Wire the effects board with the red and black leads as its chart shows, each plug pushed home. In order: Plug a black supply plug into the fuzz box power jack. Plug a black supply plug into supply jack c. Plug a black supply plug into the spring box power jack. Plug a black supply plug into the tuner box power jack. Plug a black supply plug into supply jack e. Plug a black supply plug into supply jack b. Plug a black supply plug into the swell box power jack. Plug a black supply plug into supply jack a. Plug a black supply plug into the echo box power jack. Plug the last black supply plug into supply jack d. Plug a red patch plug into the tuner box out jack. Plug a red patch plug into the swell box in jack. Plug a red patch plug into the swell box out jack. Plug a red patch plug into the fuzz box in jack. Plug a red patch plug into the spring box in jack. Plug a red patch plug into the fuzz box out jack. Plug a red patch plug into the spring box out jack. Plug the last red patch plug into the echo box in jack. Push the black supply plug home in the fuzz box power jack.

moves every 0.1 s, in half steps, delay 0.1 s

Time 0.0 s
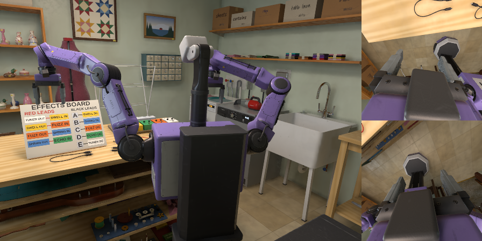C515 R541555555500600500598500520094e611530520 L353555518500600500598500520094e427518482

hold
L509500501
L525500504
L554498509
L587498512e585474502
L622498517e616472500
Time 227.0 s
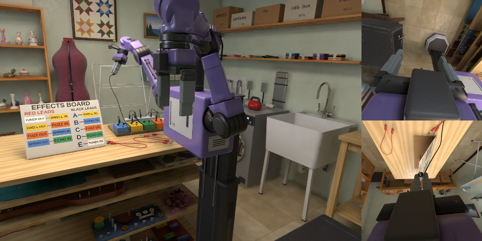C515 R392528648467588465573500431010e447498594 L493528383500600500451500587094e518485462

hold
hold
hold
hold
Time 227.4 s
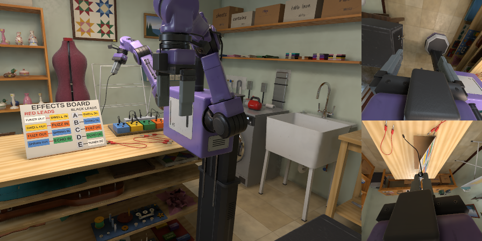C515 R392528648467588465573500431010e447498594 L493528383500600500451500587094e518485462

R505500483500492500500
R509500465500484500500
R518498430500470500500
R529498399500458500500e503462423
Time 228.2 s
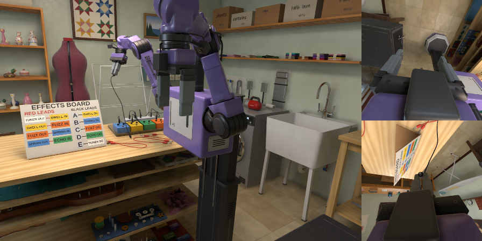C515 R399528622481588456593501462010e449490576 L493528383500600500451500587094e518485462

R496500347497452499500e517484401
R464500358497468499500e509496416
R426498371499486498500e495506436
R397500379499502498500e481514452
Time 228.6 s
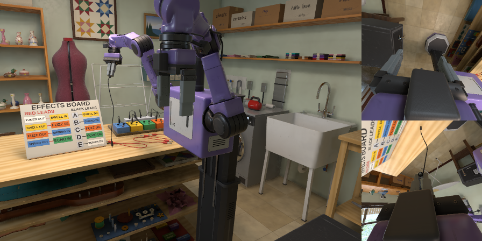C515 R398528596494588453599500488010e451487557 L493528383500600500451500587094e518485462

R377500384498512501500e472520461
R370500386498516501500e464524468
R367498385497520503500e459528474
R367498385495522504500e456530477
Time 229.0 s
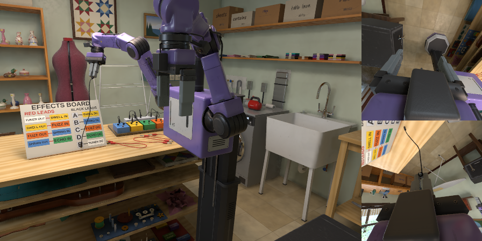C515 R378529576493588453599499483010e448490550 L493528383500600500451500587094e518485462

R368498381487530506500e458532476
R369498378482538508500e460534471
R370498376474548511500e469534460
R370498376470554517500e475536447
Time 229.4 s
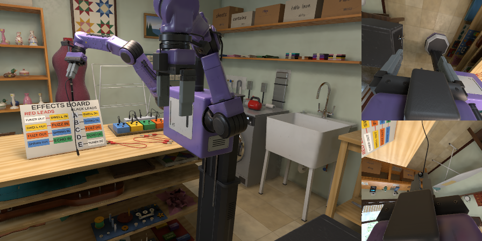C515 R357529556482585450594500466010e440495545 L493528383500600500451500587094e518485462

R376500380467556520500e484536436
R385506389469554521500e488540430
R410520413475544519500
R437536439482534517500
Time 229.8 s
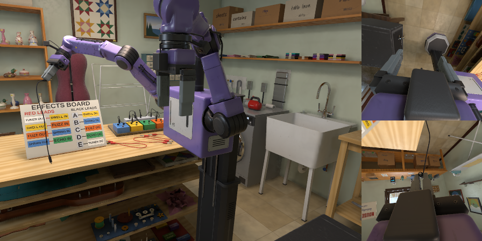C515 R337530536458572445579499439010e437502536 L493528383500600500451500587094e518485462

R468554469489522512500
R495566491
R515576507e509518465
R529582515e508516470
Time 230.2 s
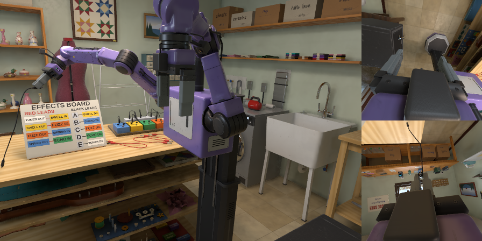C515 R331539530447566447571500430010e437506527 L493528383500600500451500587094e518485462

R545586525e512514468
R557588531e518498479
R573590540e528478495
R583592545e531460517
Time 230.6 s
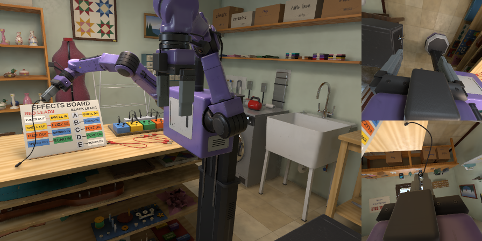C515 R339554534446566447571500429010e440508522 L493528383500600500451500587094e518485462

R591596549e530452532
R591598549e525450547
R588602546e511462549
R585606543e494482538
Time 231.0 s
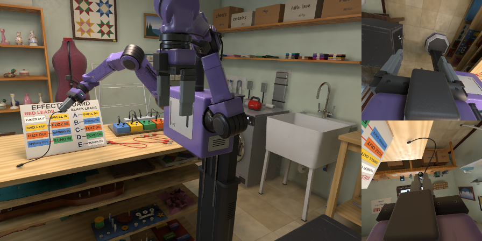C515 R354570543446565447571500429010e445501526 L493528383500600500451500587094e518485462

R580610540e478502527
R575614540e462516524
R571616539e450526528
R568616538e442532533
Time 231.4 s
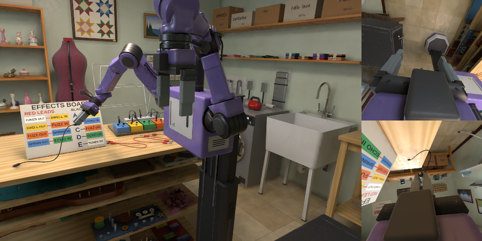C515 R367589550447566447571500430010e442500532 L493528383500600500451500587094e518485462

R566614537e437540539
R563612535e435548544
R557604531e437552545
R549598525e441556544
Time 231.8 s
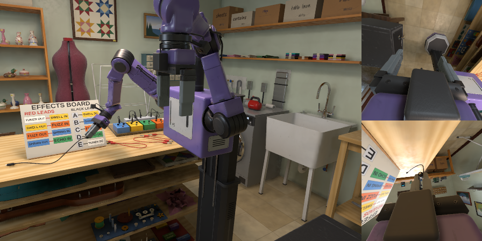C515 R378609557447566446571500430010e432506538 L493528383500600500451500587094e518485462

R539588522e446558540
R532582519e452558538
R527572516e461554535
R523564511e468548530
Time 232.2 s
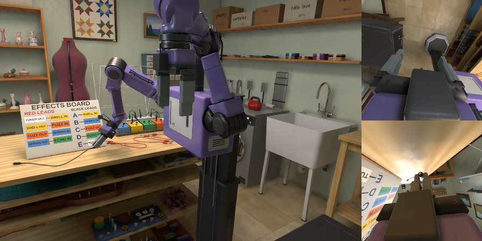C515 R385624561447566446571500430010e422515545 L493528383500600500451500587094e518485462

R518548509e478538522
R513532506e484526516
R506516504e492514507
hold
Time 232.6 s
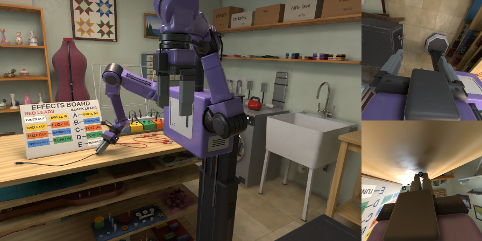C515 R387632562447566447571500430010e417523550 L493528383500600500451500587094e518485462

hold
hold
R500500500500500500514
hold
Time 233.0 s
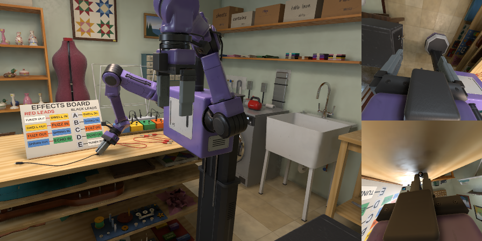C515 R388633562447566447571500430011e417523550 L493528383500600500451500587094e518485462

hold
hold
R502498499
R502490499
R499478498
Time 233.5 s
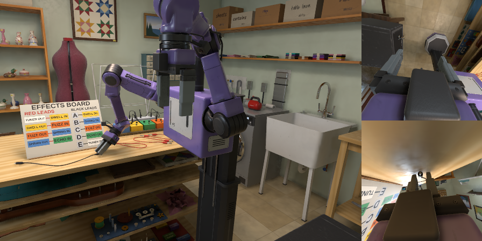C515 R388632562447566447571500430024e417523550 L493528383500600500451500587094e518485462

R490460495500502500500
R477446489500504500500e528458471
R450438479500510500500e537452455
R424438465500516500500e542456443
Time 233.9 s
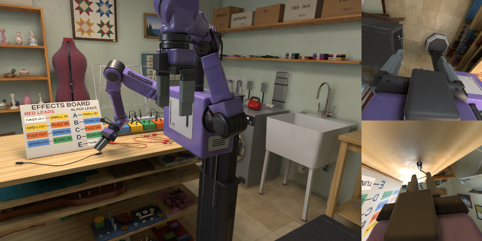C515 R385626561446566447570500429024e419518548 L493528383500600500451500587094e518485462

R392446451500522500500e541466435
R371456439500526500503e536482433
R354466434500528500500e526500434
R350474433500530500500e516516442
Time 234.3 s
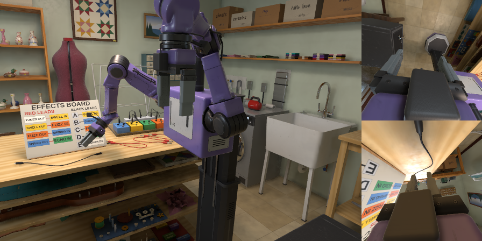C515 R367617553440566455561500420027e426512538 L493528383500600500451500587094e518485462

R346486439500530500500e502534451
R345498444500532500500e489550462
R341512451500532500500e474566475
R343520455502530499503e464576489
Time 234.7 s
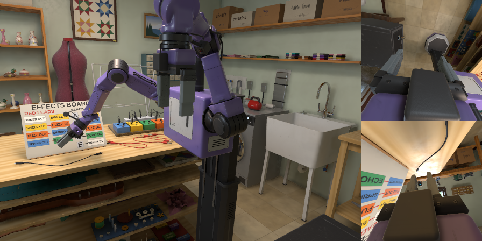C515 R341615542434567466546499411027e427517529 L493528383500600500451500587094e518485462

R353524462503528501500e462580500
R371522469501526502500e463576511
R403516477501520502500e470564512
R433510485501514502500
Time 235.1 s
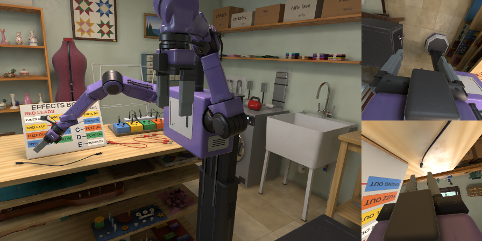C515 R317619534430567477531499405030e421530529 L493528383500600500451500587094e518485462

R464504493
R485502499
hold
hold
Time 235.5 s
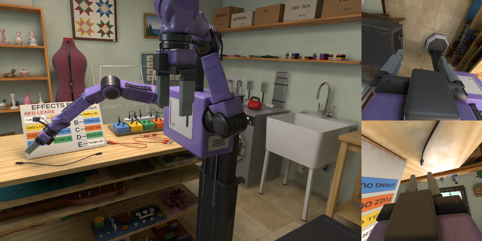C515 R311619533428567480527500404030e418536530 L493528383500600500451500587094e518485462

hold
R493506498500504500500
R485512494500506500500
R473524490500510500500
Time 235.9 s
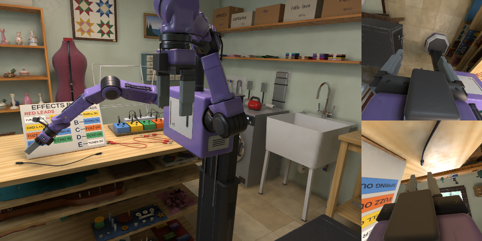C515 R310620533428567481526500403030e418536530 L493528383500600500451500587094e518485462

R464534487500514500500
R459546485500516500500
R459548485500514500500
R468546488500510500500
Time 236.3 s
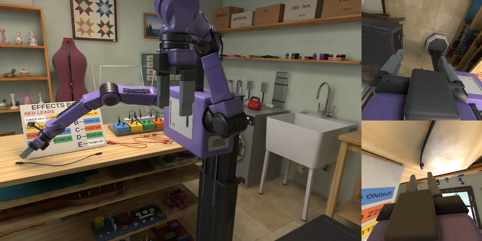C515 R304626530427567486518500402030e416544532 L493528383500600500451500587094e518485462

R477538493
R486528496
R493520498
hold
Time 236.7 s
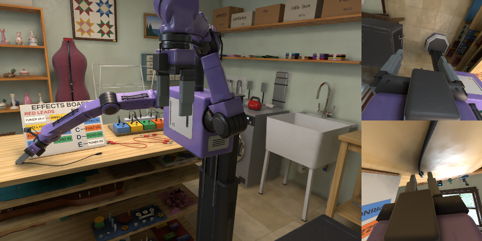C515 R300632529427567489515500401030e415555534 L493528383500600500451500587094e518485462

hold
hold
hold
hold
R503502501
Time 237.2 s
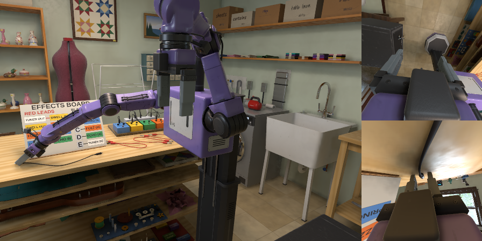C515 R300633529426567489515500401030e415557534 L493528383500600500451500587094e518485462

hold
R503502501500500500470
hold
hold
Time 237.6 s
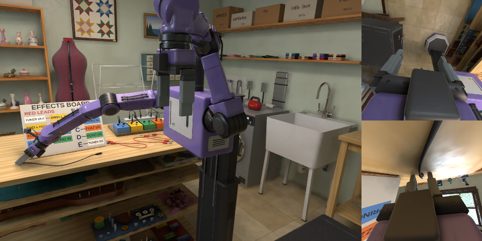C515 R300633529426567489515500401024e415556534 L493528383500600500451500587094e518485462

hold
hold
R499492498
R501480497
R504454499499498498500
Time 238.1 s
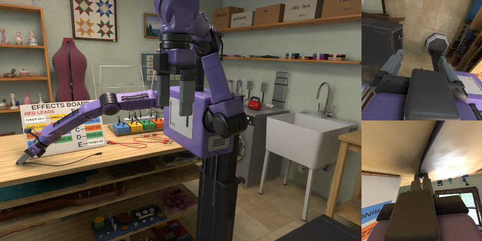C515 R301633529426567489515500401011e415556534 L493528383500600500451500587094e518485462

R513430502501494496500e512432481
R533402503502488493500
R553384505502480489500
R575372508503472484500
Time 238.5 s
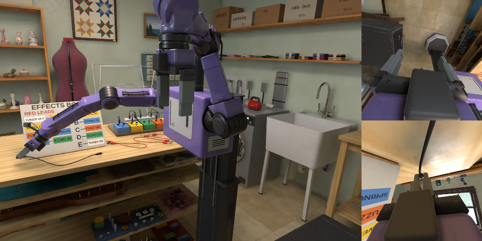C515 R302623529428568487518500402011e416546532 L493528383500600500451500587094e518485462

R592368508505466479500e551358495
R601366511507462477500e561368498
R604364513509460476500e568382500
R606364514510460475500e570394505
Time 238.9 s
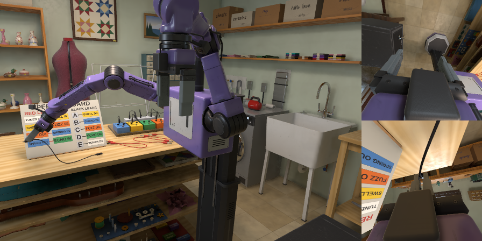C515 R316601531438575477535500406011e424522531 L493528383500600500451500587094e518485462

R606364514511460477500e571406509
R607364516513460476500e574416512
R606364518514460478500e574426517
R606362518516460478500e572432519
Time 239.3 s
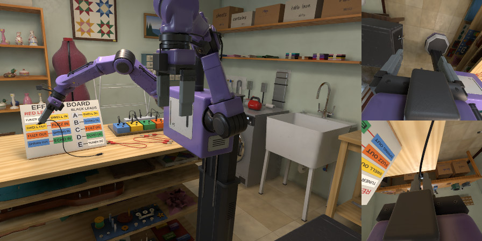C515 R333578533454583469556501417011e436504532 L493528383500600500451500587094e518485462

R606362518516460480500e571440522
R606362518517460481500e569446523
R604366519518462483500e566454526
R596374520518464483500e558462526
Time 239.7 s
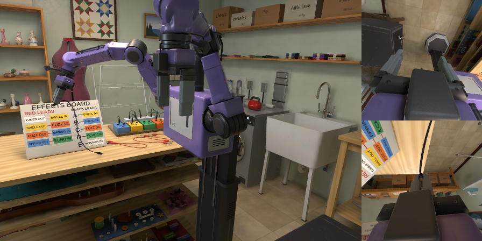C515 R351555536470590469574501432011e449494535 L493528383500600500451500587094e518485462

R585388519516468486500
R565416516513476489500
R542442511508484493500
R523468505505490496500
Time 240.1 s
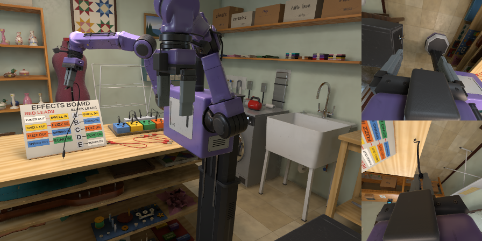C515 R366535539483595473585501447011e458488539 L493528383500600500451500587094e518485462

hold
hold
hold
hold
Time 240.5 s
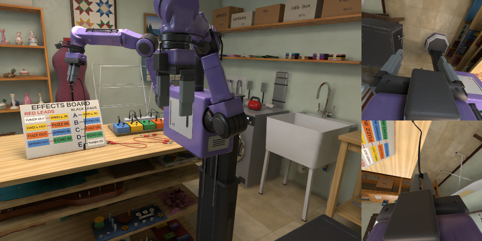C515 R369531540485595474587500451011e460487541 L493528383500600500451500587094e518485462

hold
B496500500
B488500500
B479500500
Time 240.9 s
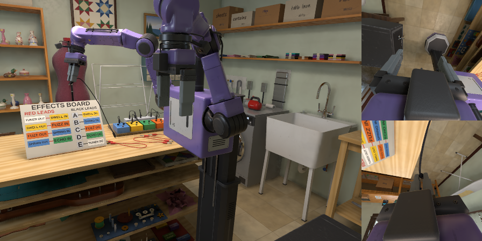C515 R369531540485596474587500451011e460487541 L493528383500600500451500587094e518485462

B470500500
B462500500
B454500500
B447500500
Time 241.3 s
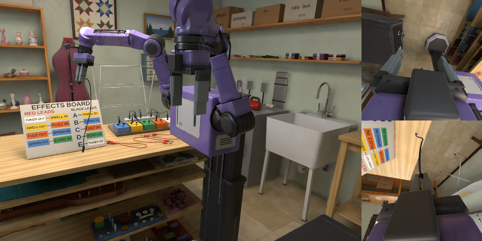C515 R379531546485596474587500451011e470487547 L503528389500600500451500587094e528485468

B441500499
B437500499
B433500499
B429500500
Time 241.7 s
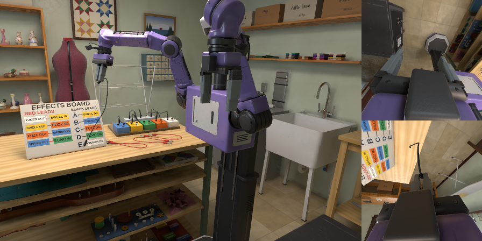C515 R400531558485596474587500451011e491487559 L524528401500600500451500587094e549485480

B427500500
B427500500
B428500499
B429500499
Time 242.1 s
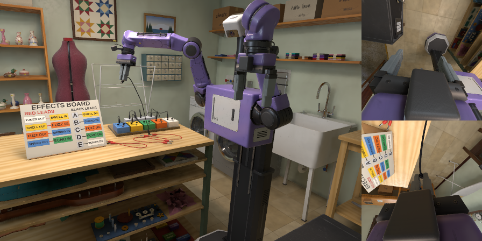C515 R427531573485595474587500451011e517487573 L550528416500600500451500587094e576485495

B432500499
B436500500
B441500500
B446500500
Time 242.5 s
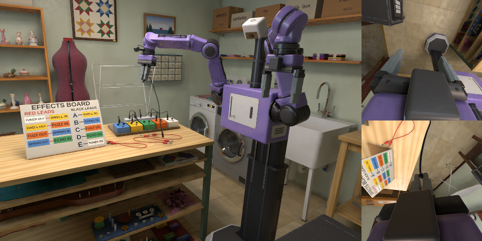C515 R452531588485595474587500451011e542487587 L575528430500600500451500587094e601485509

B453500500
B460500500
B468500500
B477500499
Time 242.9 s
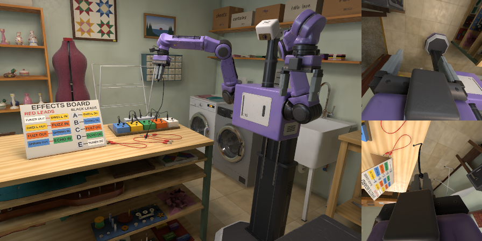C515 R470531598485595474587500451011e560487597 L594527440500600500451500587094e618485519

B486500500
hold
hold
hold
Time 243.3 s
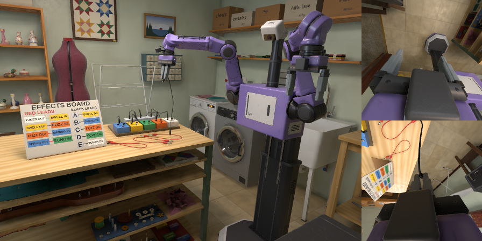C515 R476531601485595474587500451011e566487601 L599527443500600500451500587094e624485522

hold
hold
hold
hold
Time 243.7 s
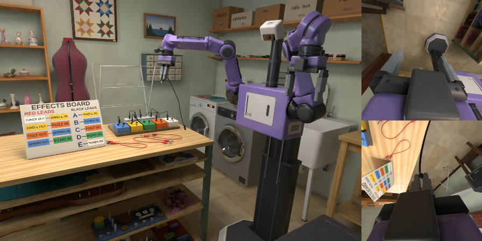C515 R475531600485596474587500451011e566487601 L599528443500600500451500587094e624485522

hold
hold
hold
hold
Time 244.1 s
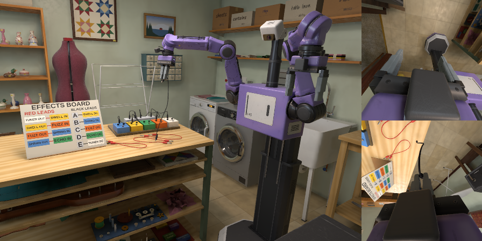C515 R475531600485595474587500451011e566487601 L599528443500600500451500587094e624485522

hold
hold
hold
hold
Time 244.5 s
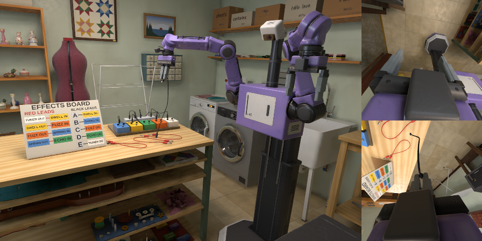C515 R476531601485595474587500451011e566487601 L599528443500600500451500587094e624485522

hold
hold
hold
hold
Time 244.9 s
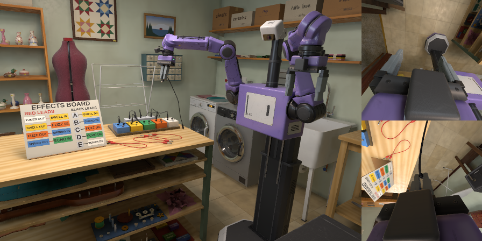C515 R475531600485595474587500451011e566487601 L599528443500600500451500587094e624485522

hold
hold
hold
hold
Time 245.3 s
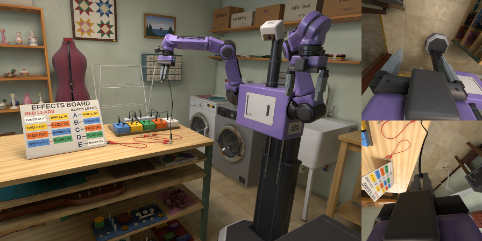C515 R475531600485595474587500451011e566487601 L599528443500600500451500587094e624485522

hold
hold
hold
hold
